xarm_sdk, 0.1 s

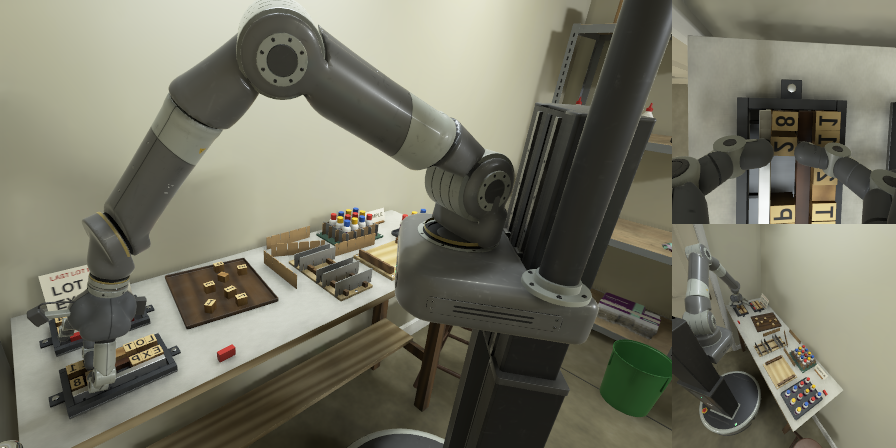R 683 243 35, 23 18 -96, 76 -65 6, 18, tips 0 -22 157, 30 117 164, 0 20 160, -30 116 164. Base. Camera 186 667 571, 15 -91 -39, -98 -18 6
arm.set_servo_cartesian([682.7, 242.7, 35.0, 176.4, -16.4, 50.4])
arm.set_gripper_position(101)
arm.move_thumb(0.0, -21.8, 157.5)
arm.move_index(30.3, 116.8, 163.5)
arm.move_middle(0.0, 19.6, 159.8)
arm.move_ring(-30.3, 116.4, 163.9)
base.move(0.0, 0.0, 0.0)

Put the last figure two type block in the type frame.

arm.set_servo_cartesian([684.3, 244.5, 31.8, 176.5, -16.4, 50.4])
arm.set_gripper_position(93)
arm.move_thumb(0.0, -21.1, 157.1)
arm.move_index(30.3, 117.6, 162.7)
arm.move_middle(0.0, 18.5, 159.4)
arm.move_ring(-30.3, 116.1, 163.6)
base.move(0.2, 0.0, 0.0)
